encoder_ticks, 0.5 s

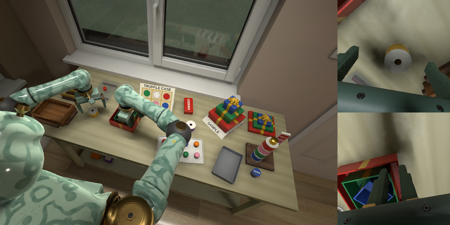R joints 92 21 -85 85 116 -110 22, 545 -82 89, -1 0 -100, -98 21 1, 18. L joints 90 23 -80 70 114 -111 112, 608 145 81, -1 0 -100, -50 87 0, 110. Torso joints 237. Base. Camera 62 -308 853, 61 4 -79, 14 -99 6
3094,2289,1078,3020,3371,793,2294,18,3068,2304,1138,2845,3341,788,3325,110,237,0,0,2048

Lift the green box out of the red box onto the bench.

3076,2201,1084,2901,3334,815,2251,10,3068,2305,1138,2845,3341,789,3325,110,237,0,0,2048
